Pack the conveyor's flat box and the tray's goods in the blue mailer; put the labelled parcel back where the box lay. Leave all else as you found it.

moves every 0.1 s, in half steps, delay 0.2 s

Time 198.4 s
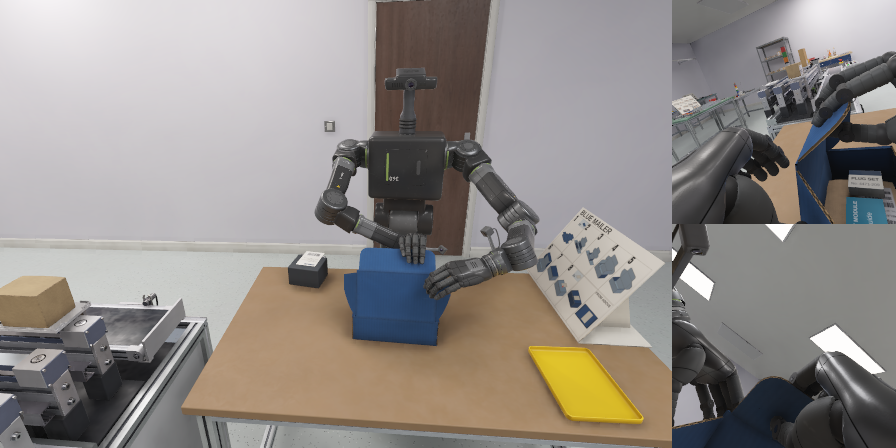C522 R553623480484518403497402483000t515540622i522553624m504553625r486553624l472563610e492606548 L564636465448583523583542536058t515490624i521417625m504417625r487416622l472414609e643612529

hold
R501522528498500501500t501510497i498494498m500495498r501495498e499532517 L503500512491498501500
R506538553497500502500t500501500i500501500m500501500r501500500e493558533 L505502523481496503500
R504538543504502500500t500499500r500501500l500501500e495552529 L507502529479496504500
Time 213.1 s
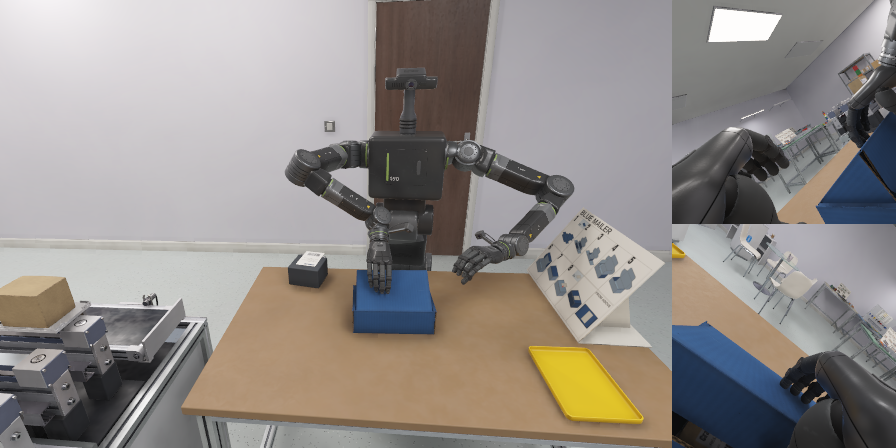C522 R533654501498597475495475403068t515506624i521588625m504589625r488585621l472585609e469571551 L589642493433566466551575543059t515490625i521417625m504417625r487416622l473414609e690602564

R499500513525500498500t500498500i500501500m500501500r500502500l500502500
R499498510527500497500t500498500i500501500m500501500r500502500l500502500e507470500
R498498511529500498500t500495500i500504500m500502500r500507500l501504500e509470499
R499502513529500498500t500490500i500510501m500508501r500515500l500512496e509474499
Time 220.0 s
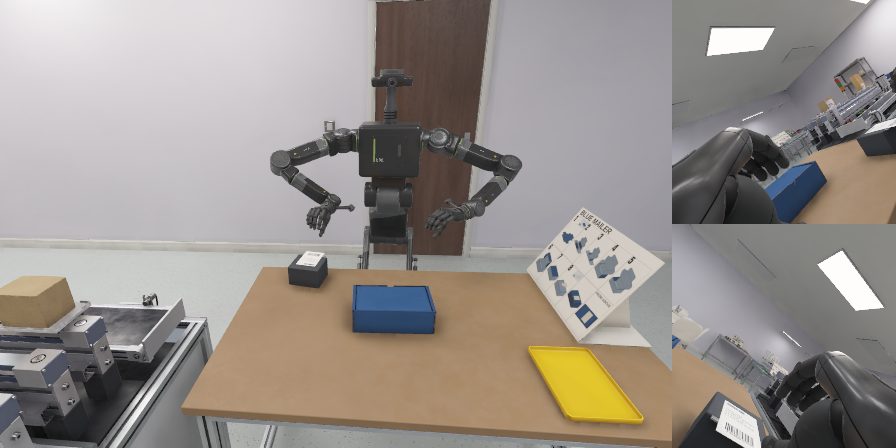C522 R479647594477561424482421442040t515519624i521574625m504574625r487575622l473577609e433593672 L588642578434566464550575544059t515490625i521417625m504417625r487416622l473414609e687602653

R499554479488500503500
R500532488492500503500
R499508498
hold
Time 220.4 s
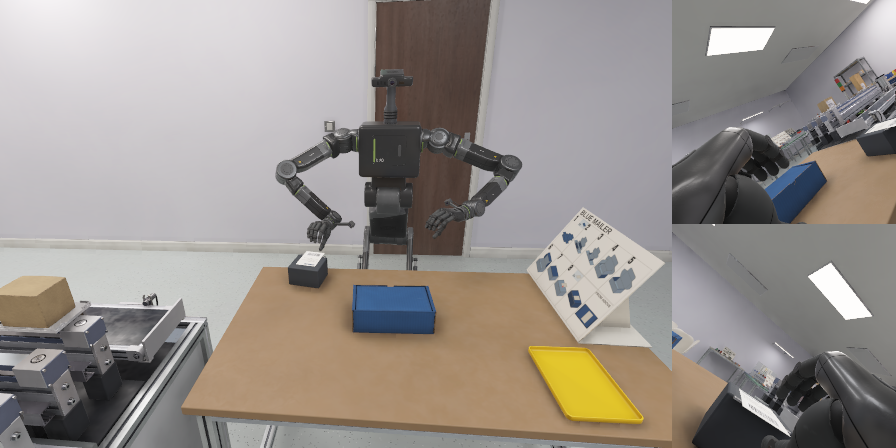C522 R478660589475553419484415449040t515519624i521574625m504574625r487575622l473577609e440604665 L588642578434566464550575544059t515490625i521417625m504417625r487416622l473414609e687602653

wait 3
R497500499
R496500498
hold
hold
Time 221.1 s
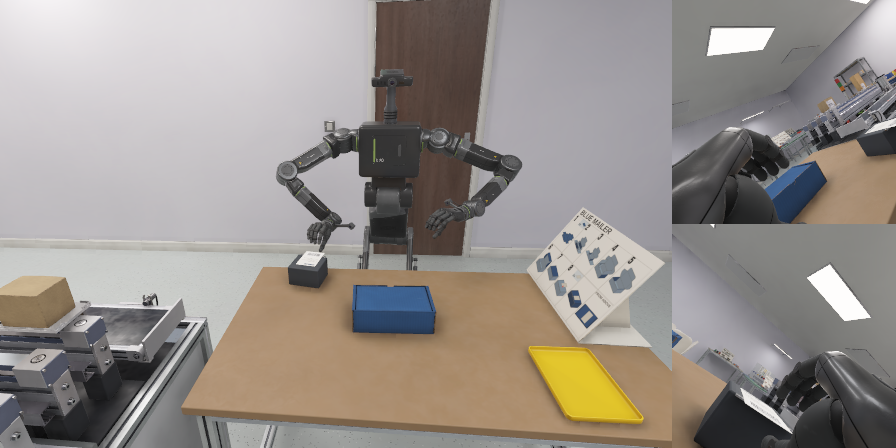C522 R478660589475553419485415449040t515519624i521574625m504574625r487575622l473577609e440604665 L588642578434566464550575544059t515490625i521417625m504417625r487416622l473414609e687602653

hold
R495506484t500505500i500496500m500495500r500494500l500495500
R490514466
R490514462t500505500i500496500m500495500r500494500l500495500
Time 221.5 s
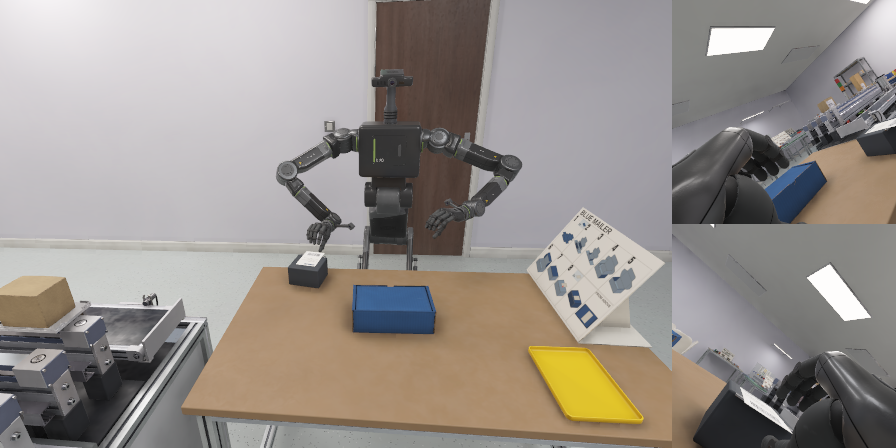C522 R477660588475553419484415450038t515520624i521573625m504573625r487573622l473576609e441604664 L588642578434566463550575544059t515490625i521417625m504417625r487416622l473414609e687602653

R491508468t500504500i500496500m500495500r500494500l500495500
R493502478t500504500i500496500m500495500r500494500l500495500
R494500487t500504500i500496500m500495500r500494499l500495500
Rt500505500i500496500m500495500r500494499l500495500
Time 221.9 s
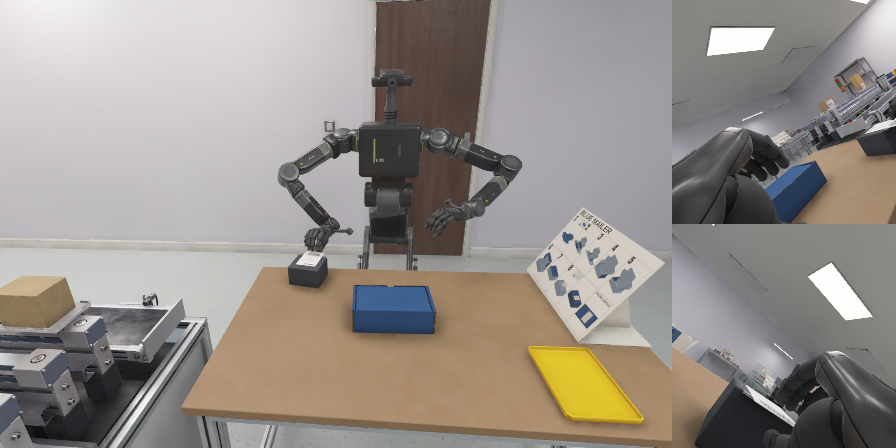C522 R476663581475553419485415449027t515526624i521568625m504567625r487565622l473570609e443605662 L588642578434566464550575544059t515490625i521417625m504417625r487416622l473414609e687602653

Rt500505500i500496500m500495500r500494500l500495500
Rt500504500i500495500m500495500l500495500
Rt500505500i500495500m500495500r500495500l500495500
Rt500505500i500495500m500495500r500494500l500495500
